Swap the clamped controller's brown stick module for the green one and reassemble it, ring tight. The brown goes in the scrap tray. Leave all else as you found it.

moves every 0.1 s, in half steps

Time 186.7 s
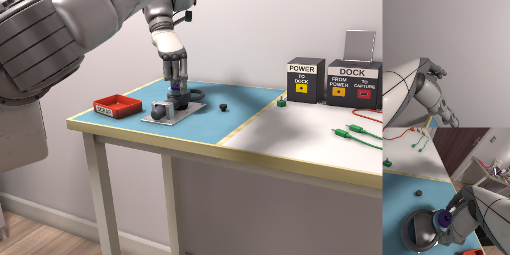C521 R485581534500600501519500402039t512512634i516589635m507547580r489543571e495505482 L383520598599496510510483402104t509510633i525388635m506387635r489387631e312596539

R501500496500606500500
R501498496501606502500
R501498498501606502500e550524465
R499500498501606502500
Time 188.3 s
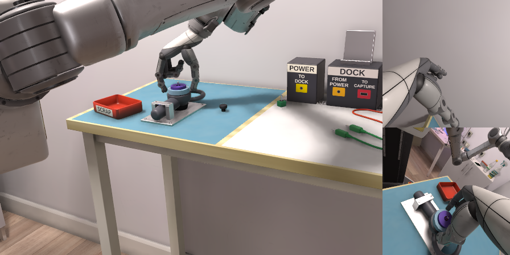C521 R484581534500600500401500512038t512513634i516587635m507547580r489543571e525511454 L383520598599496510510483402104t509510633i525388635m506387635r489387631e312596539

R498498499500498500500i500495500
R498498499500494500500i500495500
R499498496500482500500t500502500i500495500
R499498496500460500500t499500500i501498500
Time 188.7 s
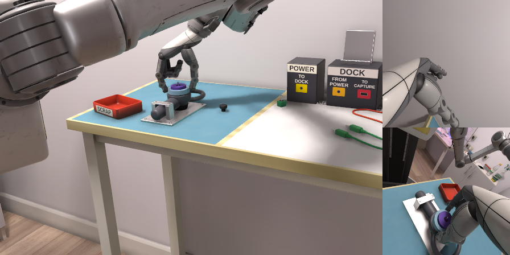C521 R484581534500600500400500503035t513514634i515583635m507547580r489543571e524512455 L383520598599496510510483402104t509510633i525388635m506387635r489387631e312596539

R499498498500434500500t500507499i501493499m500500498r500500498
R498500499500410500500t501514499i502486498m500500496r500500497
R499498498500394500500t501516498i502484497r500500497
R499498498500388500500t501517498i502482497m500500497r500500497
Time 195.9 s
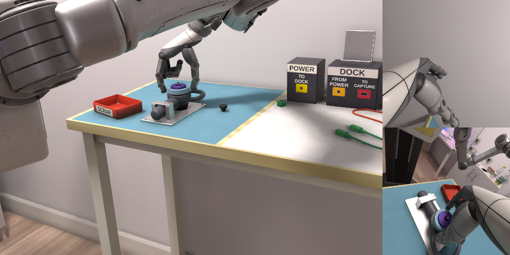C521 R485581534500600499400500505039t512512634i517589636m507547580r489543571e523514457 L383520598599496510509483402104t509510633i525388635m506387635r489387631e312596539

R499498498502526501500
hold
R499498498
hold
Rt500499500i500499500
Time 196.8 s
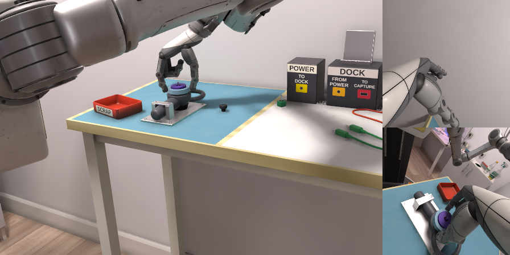C521 R484580534500600500400500510035t513514634i516584636m507547580r489543571e525513453 L383520598599496510510483402104t509510633i525388635m506387635r489387631e312596539

R498498499500470500500i500495500
R499498498500446500500t500498500i500500499
R499500498500418500500t500504500i500494499r500500499
R499498498499398498500t500511499i501487498m500500497r500500497
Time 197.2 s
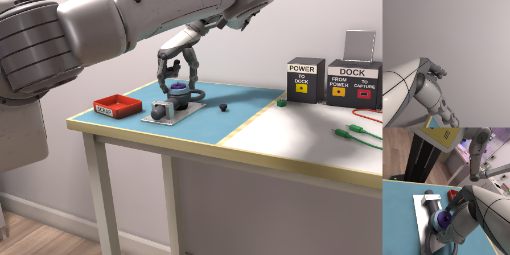C521 R484581534499600500406500465034t513515634i516583635m507547580r489543571e519516462 L383520598599496511510483402104t509510633i525388635m506387635r489387631e312596539

R498498499499388498500t501517498i502482497
R499498496499386498500t501515498m500500496r500500497
R499498496499386498500t501517497i502481496m500500497r500500497
R501498496499386498500t501517498m500500497r500500497
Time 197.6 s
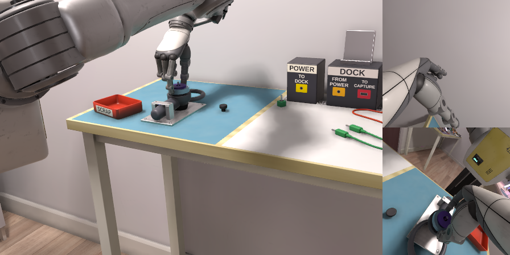C521 R484581534499600501461500408032t513516634i516581635m507547575r489543566e505515477 L383520598599496510510483402104t509510633i525388635m506387635r489387631e312596539

R501496496499384498500t501517498m500500497r500500497e436448539
R501496496499384498500t501517498m500500497r500501497e443432526
R501496498501386498500t501517498i502482497m500500497r500501497
R501498498501386498500t501517498m500500497r500501497
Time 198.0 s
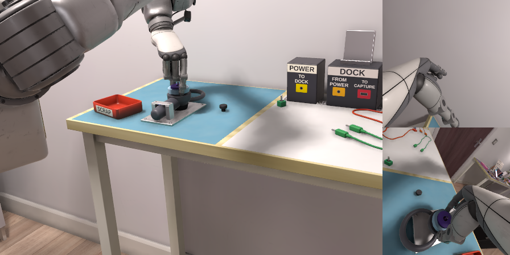C521 R484581534499600500541501409032t513516634i516582635m507547571r489544562e495503481 L383520598599496510510483402104t509510633i525388635m506387635r489387631e312596539

R503498497501386498500t501517498m500501497r500501498
R503496497499386498500t501517497
R502496499499386498500t501517497m500501498r500502499e508442469
R502498499502386499500t501517497m500501499e526454459
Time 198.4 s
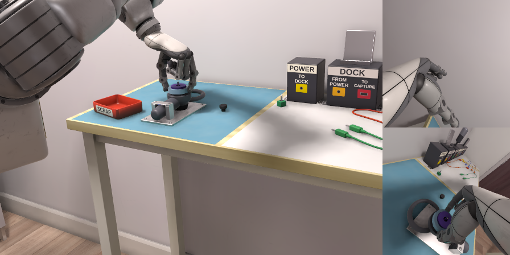C521 R485581534500600499595500468033t513516634i516581635m507548568r489546560e495491477 L383520598599496510509483402104t509510633i525388635m506387635r489387631e312596539

R502498499502386499500t501517498
R502496499500386500500t501517498
R500496500500388500500t501517498
R498498501501390502500t501518498
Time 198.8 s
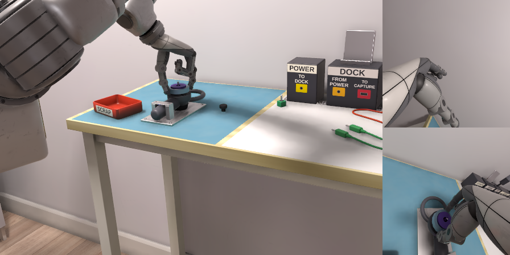C521 R485580535500600499588500548033t513515634i516581635m507549568r489547560e505484465 L383520598599496510509483402104t509510633i525388635m506387635r489387631e312596539

R499498498501388502500t501518497
R499498498501390502500t501518497
R499496498502398501500t501518497e559520428
R499496498501406502500t501517498
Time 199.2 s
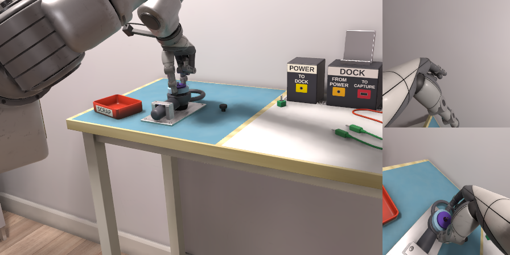C521 R485580535501600499537501593033t513516634i516581635m507549568r489547560e519486449 L383520598599496510510483402104t509510633i525388635m506387635r489387631e312596539

R499494498501420502500t501517498
R499494498501442504500t501517497
R502494499501464504500t501518497
Rt501518497
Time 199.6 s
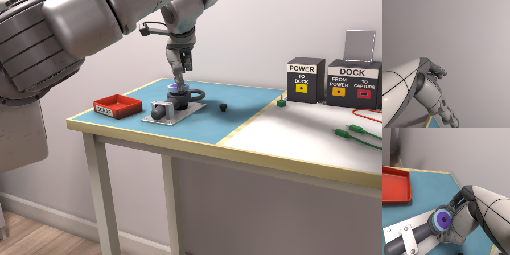C521 R485579535501600500491501600033t513516634i516581635m507549568r489547560e526493441 L383520598599496510510483402104t509510633i525388635m506387635r489387631e312596539

Rt501517498
R499498498501500502500t501517498
Rt501517498
Rt501518498
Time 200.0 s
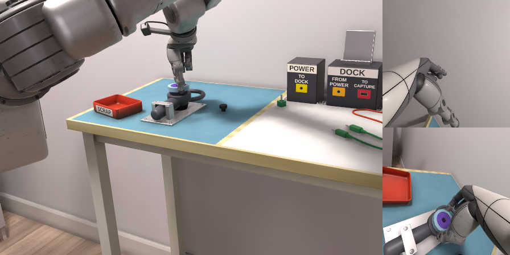C521 R485579535500600500490500600033t513515634i516581635m507549568r489547560e527494441 L383520598599496510510483402104t509510633i525388635m506387635r489387631e312596539

R499496496t501518498
R499490496t501518497
R499482498t501518497
R499476498t501518497
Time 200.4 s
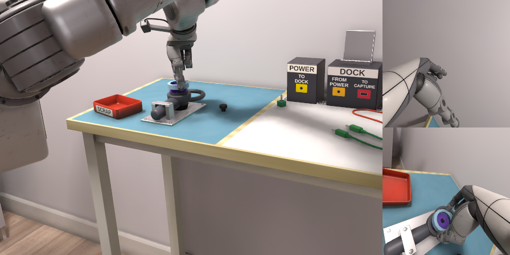C521 R485577535500600500491500600033t513516634i516581635m507549568r489547560e527494440 L383520598599496510510483402104t509510633i525388635m506387635r489387631e312596539

R501468498t501517497
R508458500t501517498
R526458503500514500500t501517498e493474491
R554476506500550500500t501517498
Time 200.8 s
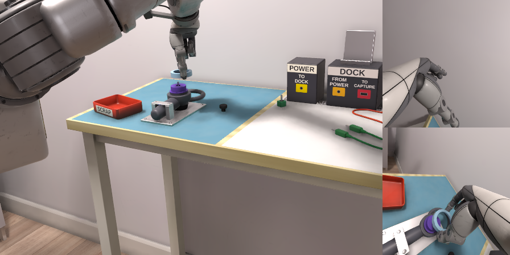C521 R489570536500600499499501600033t513515634i516581635m507549568r489547560e526490438 L383520598599496510510483402104t509510633i525388635m506387635r489387631e312596539

R578492511500580500500t501518498
R596500515500592500500t501518498
R604502517501594498500t501518497
R609504517501596496500t502518497
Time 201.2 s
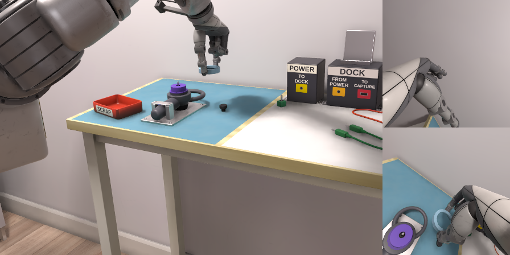C521 R509570539499600500560501580033t513515634i516581635m507549568r489547560e520481443 L383520598599496510510483402104t509510633i525388635m506387635r489387631e312596538

R602506517499594496500t502518497e463500562
R587518513499586498500t501517498e466514565
R567532508499568498500t501517498
R540552503499536496500t502517498
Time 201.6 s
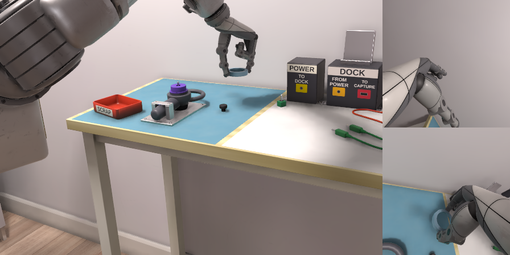C521 R525575542499600500593501538033t513515634i516581635m507549568r489547560e514484454 L383520599599496510510483402104t509510633i525388635m506387635r489387631e312596539

R519564501t502518497
R506568498501502498500t502518497
R501562498t502518498
R499554496t502517498
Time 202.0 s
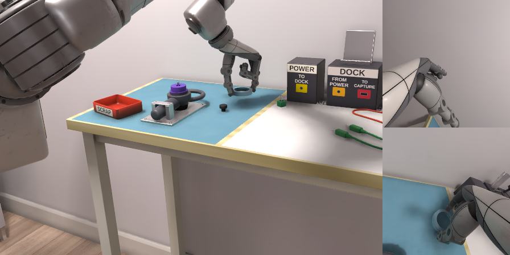C521 R527589543500600500593500536033t513515634i516581635m507549568r489547560e514491459 L383520598599496510510483402104t509510633i525388635m506387635r489387631e312596539

R499540498t502517498
R499524498t502518498
R499510498t502518498
R499502496t502518498
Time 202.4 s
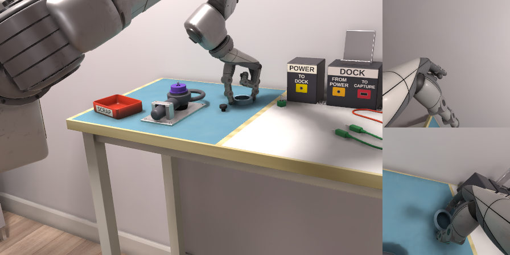C521 R527593543500600500593500536033t513515634i516581635m507549568r489547560e515495461 L383520598599496510510483402104t509510633i525388635m506387635r489387631e312596539

Rt502518497
Rt502518497
Rt502518497
R499498498500500500500t502518498
Rt502518498
Rt502518498
hold
Rt501513499i501488498
R499500496t500504500i500496500
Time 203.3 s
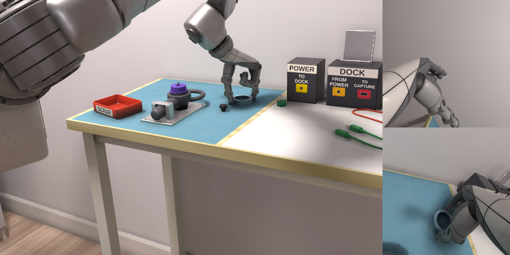C521 R527593543500600500593500536034t513515634i516581635m507549568r489547560e514495461 L383520598599496510510483402104t509510633i525388635m506387635r489387631e312596539

R499502496t500499500i500501500
hold
Ri500501500
Rt500500499i500502500
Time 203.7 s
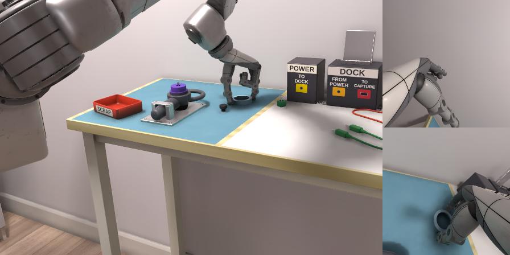C521 R527593543501600500593499536036t512513634i516581635m507549568r489547560e514495461 L383520598599496510510483402104t509510633i525388635m506387635r489387631e312596539

R501500496499498502500t500497500i500504500
R501490496t499497500i500509500m500499504r500498504
R501474496500500500500i500509500m500498507r500499505
R495448497504502501500t500501500i500505500m500498508r500499506
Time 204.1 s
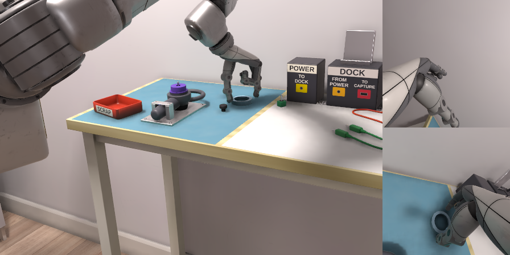C521 R527590542500600500593500536043t512510634i516590635m507547573r489545565e515494460 L384520598599496510510483402104t509510633i525388635m506387635r489387631e312596539

R490426494509500504500t501503500i499500500m500500507r500499506
R487414489512500505500i500498500m500501505
R481416485516500506500r500499503
R467430480524500510500r500499502
